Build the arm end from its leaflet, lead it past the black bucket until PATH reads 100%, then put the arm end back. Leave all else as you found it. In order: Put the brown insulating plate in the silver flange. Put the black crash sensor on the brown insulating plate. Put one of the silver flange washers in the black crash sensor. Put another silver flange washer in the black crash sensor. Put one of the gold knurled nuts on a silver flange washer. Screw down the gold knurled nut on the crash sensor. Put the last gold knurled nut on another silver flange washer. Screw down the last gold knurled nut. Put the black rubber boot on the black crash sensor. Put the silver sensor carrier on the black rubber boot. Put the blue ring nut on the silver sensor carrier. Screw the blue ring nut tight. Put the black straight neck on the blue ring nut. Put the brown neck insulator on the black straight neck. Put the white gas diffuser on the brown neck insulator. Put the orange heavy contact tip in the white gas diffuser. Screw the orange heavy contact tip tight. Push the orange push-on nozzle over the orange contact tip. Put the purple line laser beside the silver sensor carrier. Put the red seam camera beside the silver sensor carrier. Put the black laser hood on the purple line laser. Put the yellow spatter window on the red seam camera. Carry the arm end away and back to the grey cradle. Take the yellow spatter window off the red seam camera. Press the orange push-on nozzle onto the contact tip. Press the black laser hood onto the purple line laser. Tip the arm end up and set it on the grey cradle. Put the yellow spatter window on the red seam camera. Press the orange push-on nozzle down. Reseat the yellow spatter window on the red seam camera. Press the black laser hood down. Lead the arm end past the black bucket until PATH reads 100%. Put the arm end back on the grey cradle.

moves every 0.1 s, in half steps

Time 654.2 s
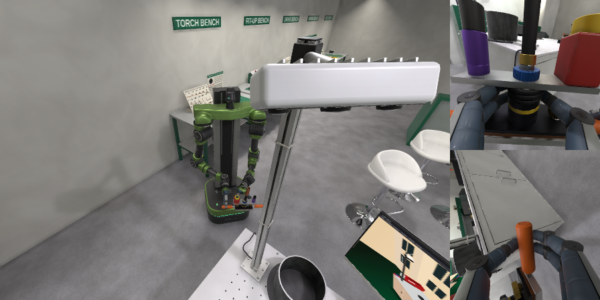C536 R508800481504559419494581558016t500484644i512517646m488518646e439780592 L542788480506521402400498494039t500527644i512471646m488472646e574782620

R499476502e501470498 L498468503e500470500
hold
hold
L501488503
hold
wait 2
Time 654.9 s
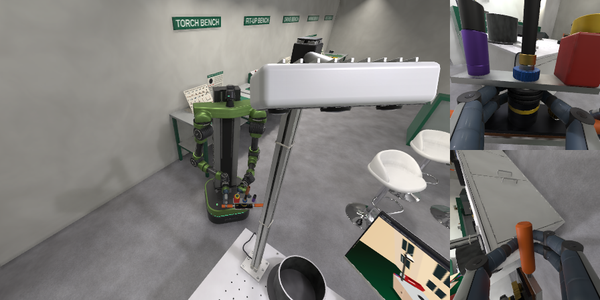C536 R508798481504559419494581558016t500484644i512517646m488517646e439777592 L542786480506521402400498494039t500527644i512471646m488472646e574778620

R499492502 L501486503
R499486502e501488498 L501478503e500488500
R499476502e501478498 L499468504e500478500
R499466502e501466498 L499458504e500464500
R499456502e501456498 L499448504e500456500
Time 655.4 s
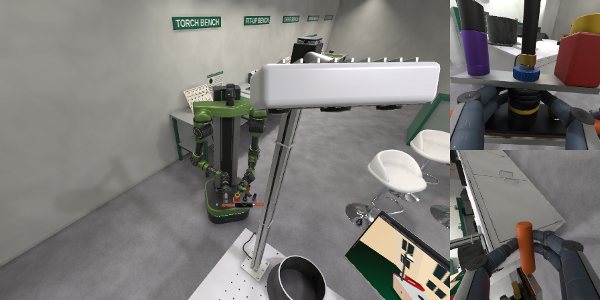C536 R508794481504558419494581558016t500484644i512517646m488518646e439774592 L542783480506521402400498494039t500527644i512471646m488472646e574775620

R501446503e501450498 L501440503e500448500
R501438503e501444498 L499430502e500444500
R501428503e501442498 L499420502e500442500
R499430502e501442498 L499422502e500440500
R499432502e501442498 L499424504e500440500
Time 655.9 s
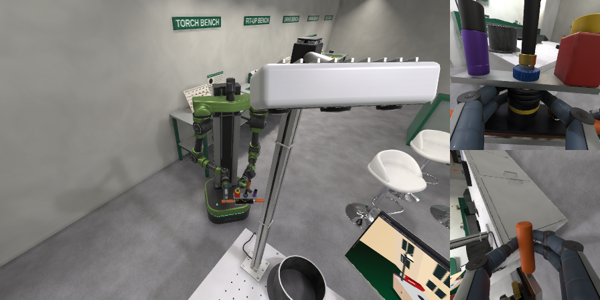C536 R508782481503559419494581558016t500484644i512517646m488517646e439764592 L542771480506521402400498494039t500527644i512471646m488472646e574765620

R499438502e501442498 L499430504e500440500
R499438502e501442498 L499432504e500440500
R501438503e501442498 L501432503e500440500
R501440503e501442498 L501434503e500440500
R501440503e501442498 L501432503e500440500
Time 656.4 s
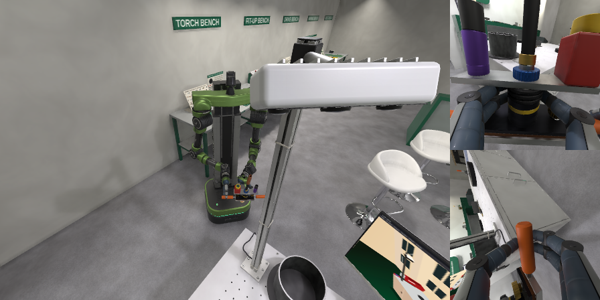C536 R508771481504559419494581558016t500484644i512517646m488518646e439753592 L542760480506521402400498494039t500527644i512471646m488472646e574754620

R499442502e501442498 L499434504e500440500
R499442502e501442498 L498434503e500440500
R499440502e501442498 L498432503e500440500
R499440502e501442498 L499432504e500440500
R501440503e501442498 L501432503e500440500
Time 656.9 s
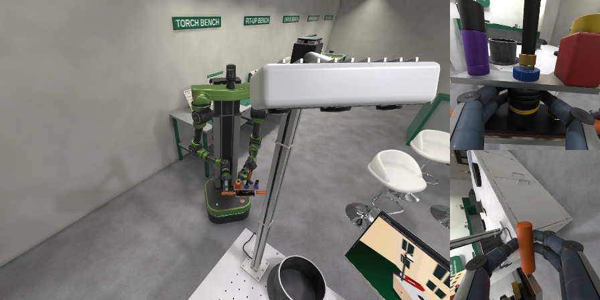C536 R508760481504559419494581558016t500484644i512517646m488518646e439742592 L542748480506521402400498494039t500527644i512471646m488472646e574743620

R501438503e501442498 L501430503e500440500
R501438503e501442498 L501432503e500440500
R499440502e501442498 L499432504e500440500
R499442502e501442498 L499434504e500440500
R499440502e501442498 L499432504e500440500
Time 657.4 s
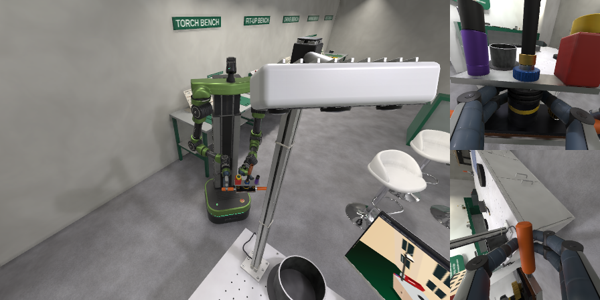C536 R508749481504559419494581558016t500484644i512517646m488518646e439731592 L542737480506521402400498494039t500527644i512471646m488472646e574732620

R499442502e501442498 L499434504e500440500
R501440503e501442498 L499432504e500440500
R499438504e501442498 L499432504e500440500
R499440504e500442500 L499434504e500442500
R498440503e500442500 L498434503e500442500
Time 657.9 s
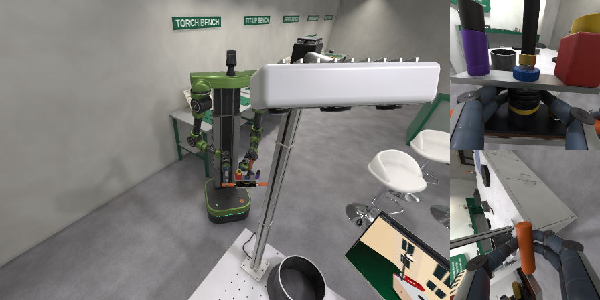C536 R508737481504558419494581558016t500484644i512517646m488518646e439719592 L542726480506521402400498494039t500527644i512471646m488472646e574721620

R499442502t500527486m500471485e501442498 L498434503e500442500
R499440502e503442499 L498432503e500442500
R501440503e501442498 L501432503e500442500
R501440503e501442498 L501434503e500442500
R501442503e501442498 L499434504e500442500
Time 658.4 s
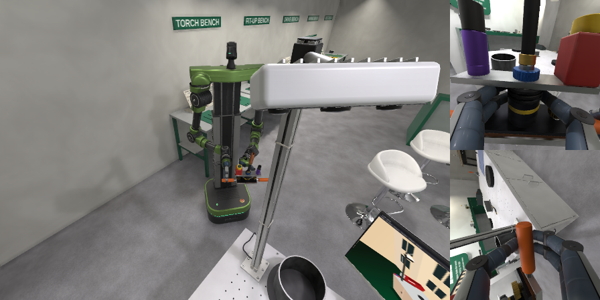C536 R508726481504558419494581558016t500484644i512517646m488517646e439708592 L542715480506521402400498494039t500527644i512471646m488472646e574710620

R501442503e501442498 L499434504e500442500
R499442502e501442498 L499434504e500442500
R499444502e501442498 L499438504e500442500
R499452502e501442498 L499444504e500442500
R499462504e501450498 L499454504e500450500
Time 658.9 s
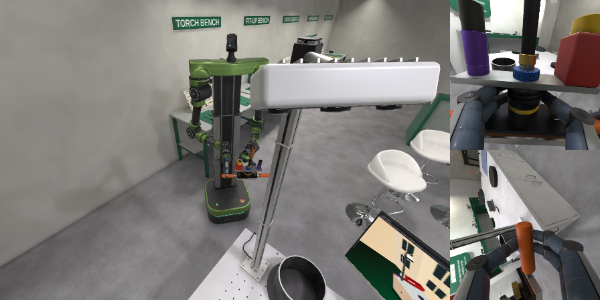C536 R508716481504558419494581558016t500484644i512517646m488517646e439697592 L542705480506521402400498494039t500527644i512471646m488472646e574699620

R499472504e501464498 L499466504e500464500
L499476504
hold
hold
hold
hold
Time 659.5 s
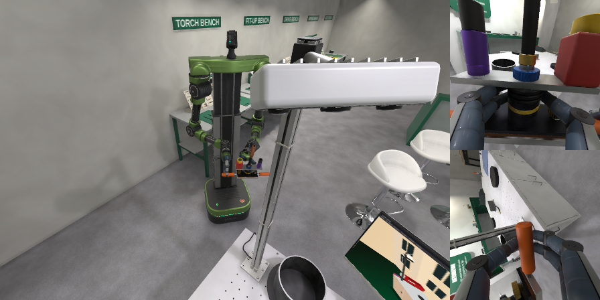C536 R508714481504558419494581558016t500484644i512517646m488517646e439693592 L542703480506521402400498494039t500527644i512471646m488472646e574694620

hold
B500504497
B500511492
B500519486
B500526481
B500532476
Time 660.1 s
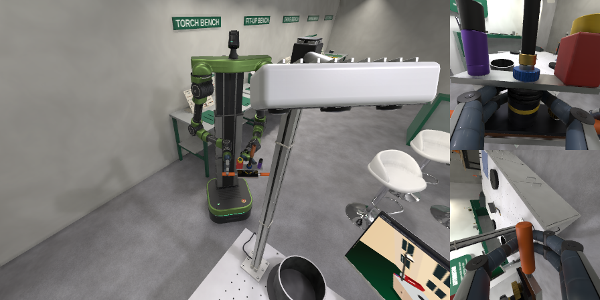C536 R509714482501559419496581558016t500484644i512517646m488517646e445693596 L544702480502521402400498497039t500527644i512471646m488472646e581694619

B500538472
B500544468
B501549463
B501554459
B501558456
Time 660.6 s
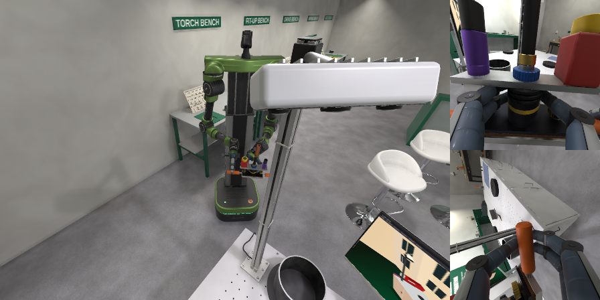C536 R518714487491558419503581558016t500484644i512517646m488517646e467693608 L551702481491521403400498509039t500527644i512471646m488472646e605694614

B501563454
B502567451
B502570448
L503492502499500504500 B502572446
B503573445
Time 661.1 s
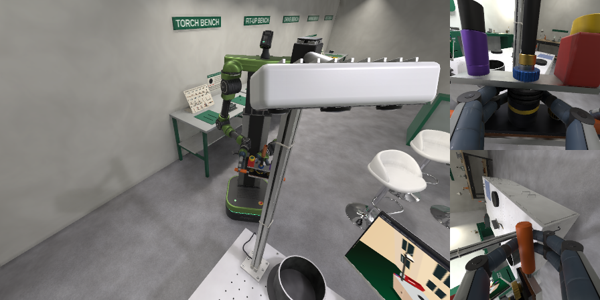C536 R531714492477558422513581557016t500484644i512517646m488517646e503693620 L563702480474521406404498527039t500527644i512471646m488472646e640694602

B503575444
B503576443
B502576443
B502575444
B502574445
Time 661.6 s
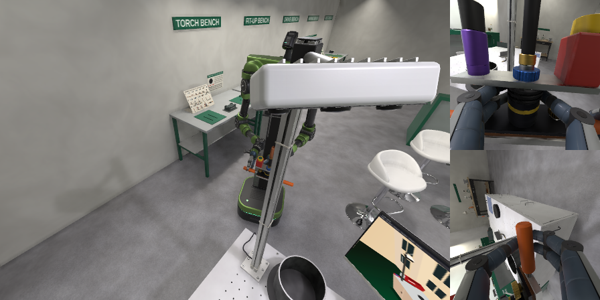C536 R547714495462558428524581553016t500484644i512517646m488517646e544693626 L576702476455521413411497545039t500527644i512471646m488472646e675694581

B502572446
B502569448
B502566450
B502563453
B502559456
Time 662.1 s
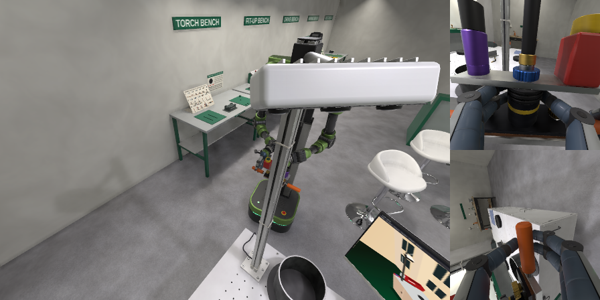C536 R561714494449558437534581548016t500484644i512517646m488517646e582693624 L586702471440521423421497561039t500527644i512471646m488472646e702694556

B501554460
B501549463
B500544467
R498498506500500500500 L500490507 B500538471
B500532476
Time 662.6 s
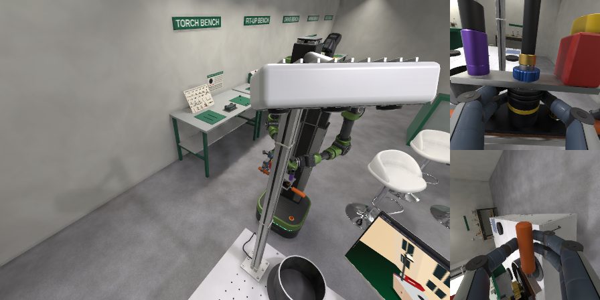C536 R571714492442558444539581543016t500484644i512517646m488517646e608693618 L593703466431521431429497570039t500527644i512471646m488472646e719694536

B500526481
R498500503 B500519486
B500512491
hold
hold
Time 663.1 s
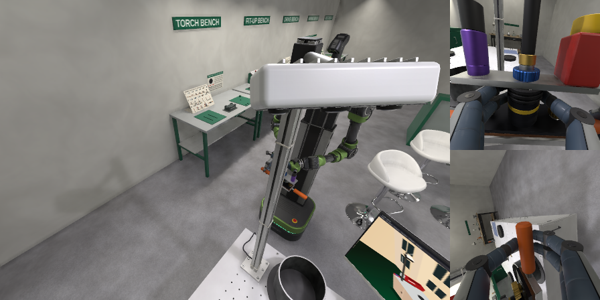C536 R574714491439558446541581542016t500484644i512517646m488517646e617693615 L595703464428521434432497574039t500527644i512471646m488472646e724694528

hold
R503518507502500497500 L503514507504500498500
R507540507506500495500 L507536505508500496500
R509562508511500491500 L508562506512500494500
R509576508514500490500 L508574506515500493500
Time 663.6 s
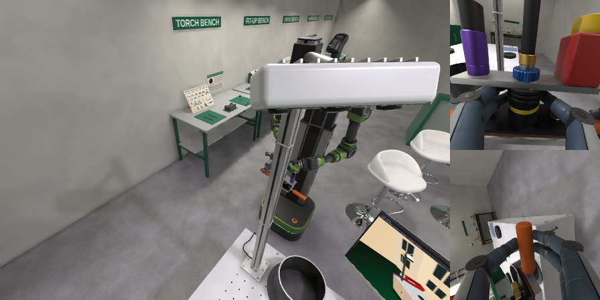C536 R574718492440561448543579543016t500484644i512517646m488517646e617693615 L595707465428524435432497573039t500527644i512471646m488472646e724694528

R508582510515500489500 L507582507516500491500
R509586511514500487500 L506584509515500489500
R508588513514500487500 L506586509515500489500
R509588511514500487500 L506586509515500489500
R509588511515500486500 L507586507515500489500
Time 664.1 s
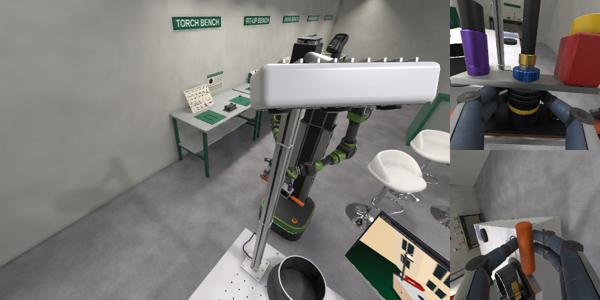C536 R576735494445570454548571551016t500484644i512517646m488517646e617693614 L596725466431535437432495573039t500527644i512471646m488472646e723694527

R509586511515500486500t500527487i500474488m500470484 L507586507515500489500
R509586511516500487500 L509586508515500489500
R509588511515500489500 L508586510517500490500
R509588511515500489500 L508586510517500490500
R509588511514500487500 L508586510515502489500
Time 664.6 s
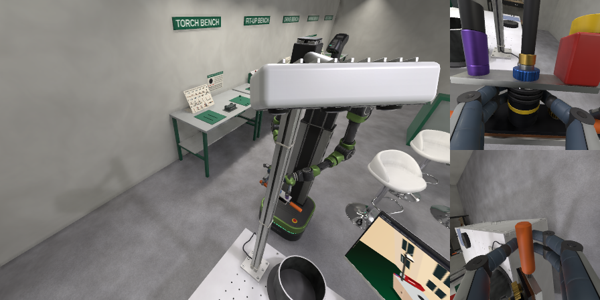C536 R577752496451578461554562557016t500484645i512517646m488517646e617694610 L596743467434547441431493572039t500527644i512471647m488472646e719695526

R509588511514500487500 L509586508515502489500
R509588511515500486500 L509586508515500489500
R508588510515500486500 L509586508515500489500
R508588510515502486500 L508586510515500489500
R508588510514500487500 L508586510515500489500
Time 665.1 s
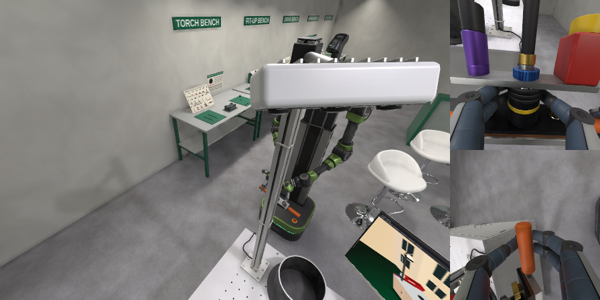C536 R579769498458586469559551563016t500484645i512517646m488517646e618696605 L597762468438558446431492572039t500527644i512471647m488472646e714696523

R508588510515500489500 L509586508517500490500
R508588510515500489500 L509588508517500490500
R508586510515500489500 L509588508517500490500
R508588510514500487500 L508588510515502489500
R508586510514502487500t500528486m500472485 L508586510515502489500
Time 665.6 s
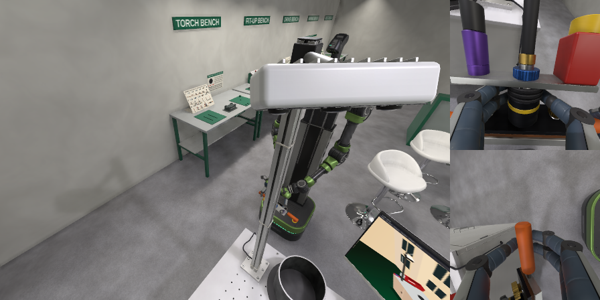C536 R580787500465591478562540567016t500484645i512516646m488517646e617697597 L598781469443567453430491571039t500527644i512471647m488472646e705697519

R508580510514502487500 L508576510514500490500
R506566509511500491500 L509564508513500492500
R505544506507500493500 L507540507
hold
hold
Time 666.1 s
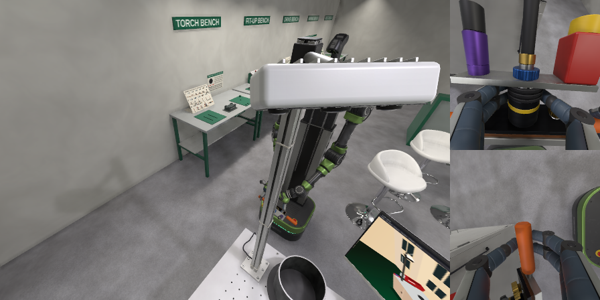C536 R581799501471594484564532570016t500484645i512516646m488517646e617697589 L599794470447574458429490570039t500527644i512471647m488472646e697697514

hold
hold
hold
hold
B503503500
B513510499
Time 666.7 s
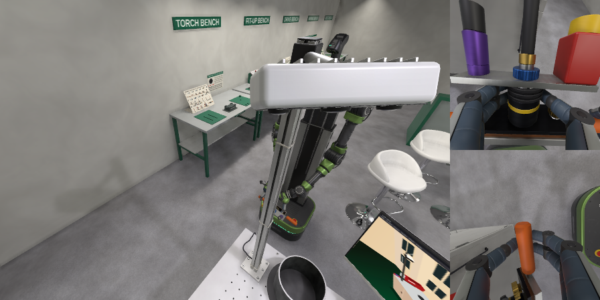C536 R581799501471594484564531570016t500484645i512516646m488517646e617697588 L599794470448574458429490570039t500527644i512471647m488472646e697697513

B526520499
B537529500
B543534500
R500502493 B545534500
B540530499
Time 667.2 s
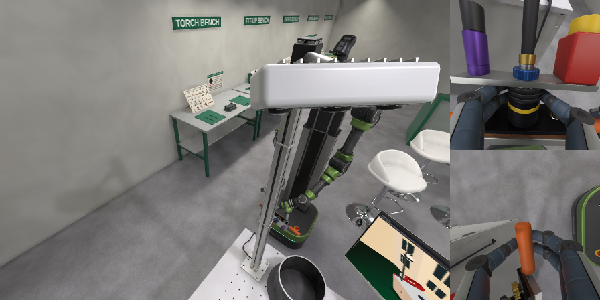C536 R581799478471594485564531570016t500484645i512516646m488517646e616697566 L598795446448574458429489570039t500527644i512471647m488472646e696697491

B529522500
B514511500
B504505500
B499507500
B499515500
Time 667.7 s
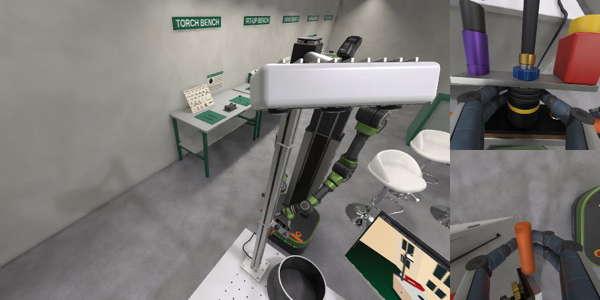C536 R581799469471594484565531570016t500484645i512516646m488517646e617697556 L599794437447574458430490570039t500527644i512471647m488472646e697697480

B499524500
B500533500
B501541500
B501548500
B500553500
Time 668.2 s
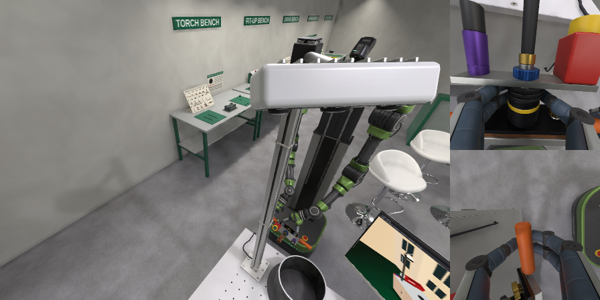C536 R594799456471594485565531570016t500484645i512516646m488517646e630697544 L612794425448574458429490570039t500527644i512471647m488472646e710697469

B500558500
B500562500
B500566499
B500570500
Ri500476489m500472487 B500573500
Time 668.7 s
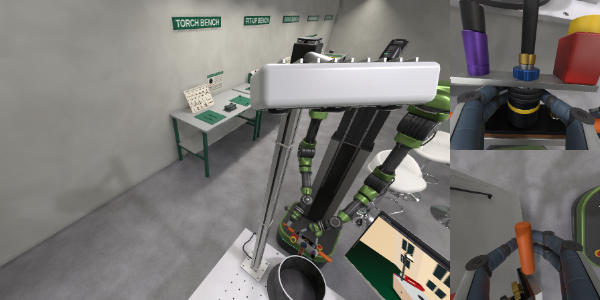C536 R619799436471594485565531570016t500484645i512516646m488517646e655697524 L637794405448574458430490570039t500527644i512471647m488472646e734697448

B500574500
B500573499
B500573500
B500572500
B500570500
